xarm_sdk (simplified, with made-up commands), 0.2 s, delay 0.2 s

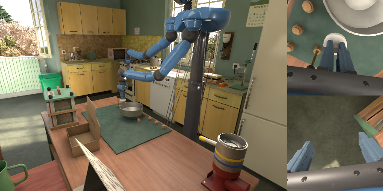R 469 -698 1054, 0 0 -100, 0 100 0, 94. L 554 -10 934, 0 0 -100, 60 80 0, 12. Base. Camera 576 1397 1453, -14 -93 -34, -99 14 2
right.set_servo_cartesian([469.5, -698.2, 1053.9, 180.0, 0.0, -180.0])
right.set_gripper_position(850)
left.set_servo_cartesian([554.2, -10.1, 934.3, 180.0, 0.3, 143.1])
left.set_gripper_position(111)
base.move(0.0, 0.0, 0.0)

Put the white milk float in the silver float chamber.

right.set_servo_cartesian([469.4, -698.0, 1054.5, 180.0, 0.0, -180.0])
left.set_servo_cartesian([514.0, 70.4, 953.8, 179.8, -0.1, 150.5])
left.set_gripper_position(60)
